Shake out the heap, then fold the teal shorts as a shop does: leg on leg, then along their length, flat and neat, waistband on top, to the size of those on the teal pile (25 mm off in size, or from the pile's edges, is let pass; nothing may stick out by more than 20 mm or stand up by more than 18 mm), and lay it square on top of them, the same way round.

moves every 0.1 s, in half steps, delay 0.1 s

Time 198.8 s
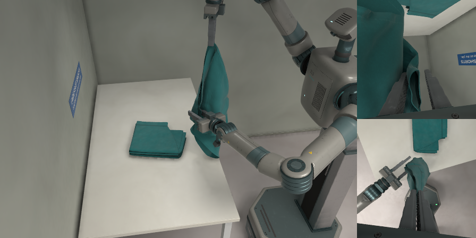C537 R535635559500600500529500596003e599592612 L518719557452520585413500450036e601695431

hold
L507498505
hold
hold
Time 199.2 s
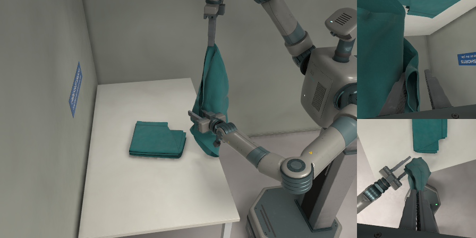C537 R535635559500600500529500596003e599592612 L518719557452520585413500450036e601696431

hold
hold
hold
hold
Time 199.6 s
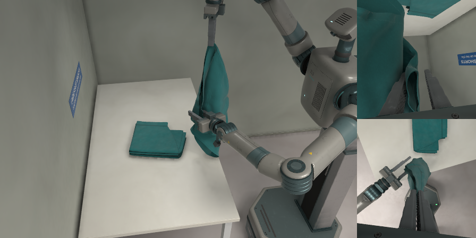C537 R535635559500600500529500596003e599592612 L519719557452520585413500450036e601696431

hold
hold
hold
hold
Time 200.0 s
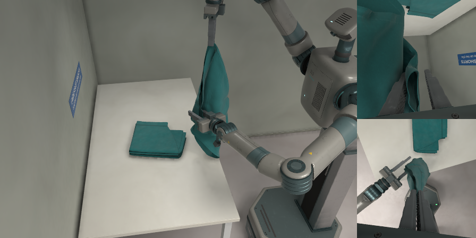C537 R535635559500600500529500596003e599592612 L519719557452520585413500450036e601696431

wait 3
L509502500500500500497
L512506496500500500494
L514510492
L517512493
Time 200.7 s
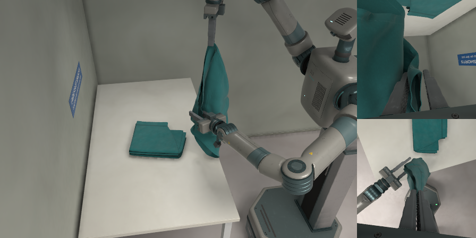C537 R535635559500600500529500596003e599592612 L519720556452520585413500450030e601696431

L514508497
hold
hold
L505498504500500500490
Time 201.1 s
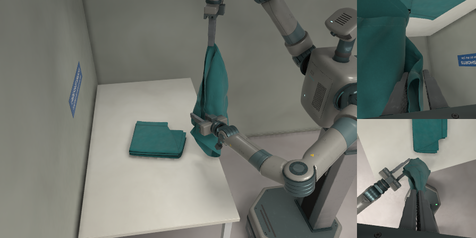C537 R535635559500600500529500596003e599592612 L520722555452520585413500451030e603697430

L505498504500500500490
L505498504500500500490
L506498503500500500490
L506498503500500500495
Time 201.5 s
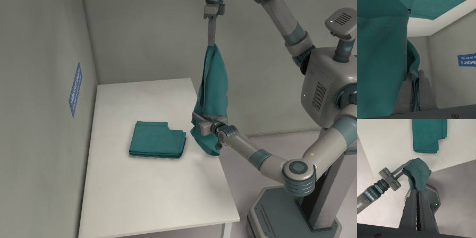C537 R535635559500600500529500596003e599592612 L520722555452520585413501451010e602696430

L506498503500498500495
hold
L505498504
L505496504498500501500
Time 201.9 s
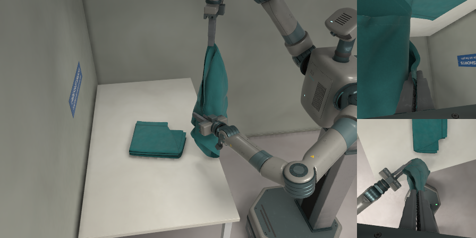C537 R535635559500600500529500596003e599592612 L521722555451520585413501450004e603699430

hold
L505498504
hold
hold
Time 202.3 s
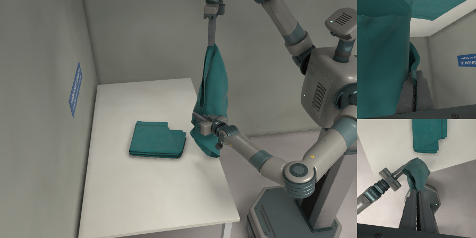C537 R535635559500600500529500596003e599592612 L520722555451521585413500450004e603699430

hold
hold
hold
hold
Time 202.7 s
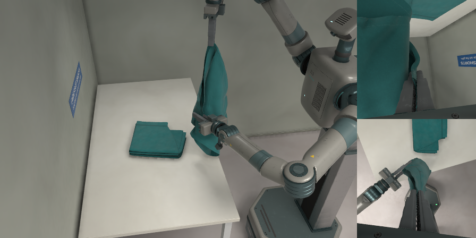C537 R535635559500600500529500596003e599592612 L520722555451521585413500450004e603698430

hold
hold
hold
hold
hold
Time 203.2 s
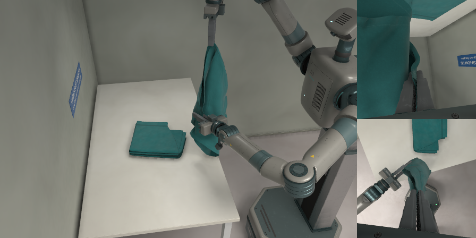C537 R535635559500600500529500596003e599592612 L520722555451521585413500450004e603698430

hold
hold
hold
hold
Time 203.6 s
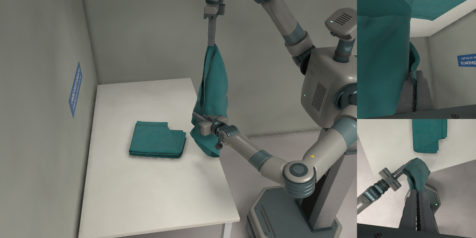C537 R535635559500600500529500596003e599592612 L520722555451521585413500450004e603698430

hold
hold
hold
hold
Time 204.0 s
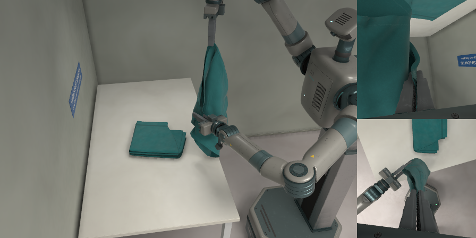C537 R535635559500600500529500596003e599592612 L520722555451521585413500450004e603698430

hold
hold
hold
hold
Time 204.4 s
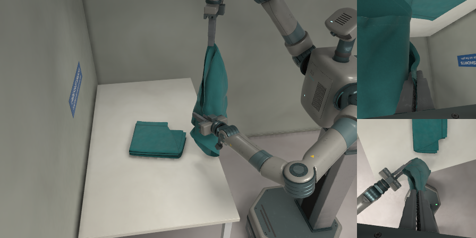C537 R535635559500600500529500596003e599592612 L520722555451521585413500450004e603698430

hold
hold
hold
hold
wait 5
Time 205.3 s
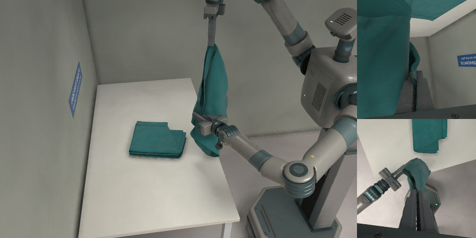C537 R535635559500600500529500596003e599592612 L520722555451521585413500450004e603698430

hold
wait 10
R505500504500488500500 L511494494496502497500
R506502506500476500500 L515492481491504496500e500440487
R506504508500466500500 L520486469486508494500e509460479
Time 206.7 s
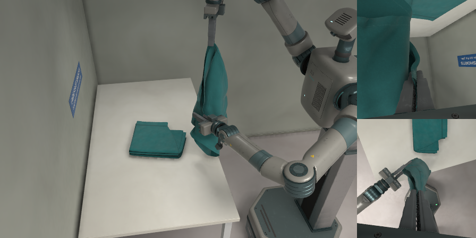C537 R535635559500600500528500596003e599592612 L521722555452521585413500451004e603697429

R505506509500462500500 L525488466483510493500e519488476
R505506509500460500500 L529484466482512492500e517498482
R505506509500458500500 L529484464482512492500
R507506510500458500500 L528484463482510492500
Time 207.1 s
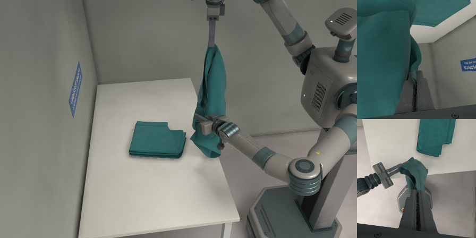C537 R536636560500600500505500600003e597593615 L524720548457532585411500455004e606690424

R507506510500456500500 L526484463484510491500
R506506511500456500500 L525484462482510492500
R506506511500456500500 L525484462482510492500
R505508509499458498500 L524482460480510492500
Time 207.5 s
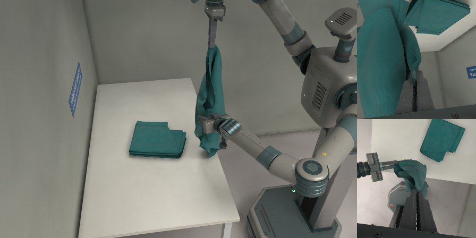C537 R536638561500600500480500598003e596594618 L528718542464542583408500460004e608687421

R505508509499458498500 L523476458480510492500
R506510508499458498500 L522470456477510492500
R506510511500458500500 L524468456477510492500e503452494
R507510510500458500500 L525466457476510493500e502448495
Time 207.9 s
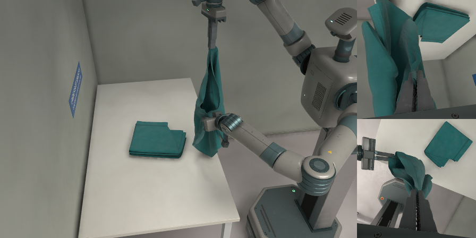C537 R536639562501600500460500592003e595595621 L531715535470551580406500465004e610682420

R506508511500458500500 L526468455476510493500e504450495
R505510509500456500500 L524468456476510493500e502450499
R505508509500456500500 L523466454476510493500
R505510509500456500500e490512510 L524466456476510493500
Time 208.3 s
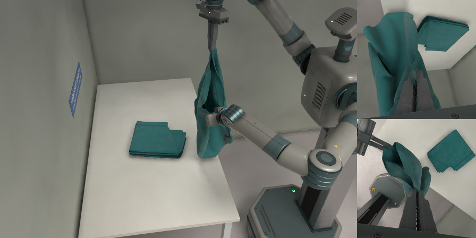C537 R537641563500600500439500580003e593597624 L534710528476563574405499470004e611674418

R506508511500458500500e490512510 L526466455476510493500
R506508511496460502500e491512516 L524464460477508492500
R506508511494462501500e489516526 L521462464478508493500
R505508509489464501500e487516532 L520460469479508495500
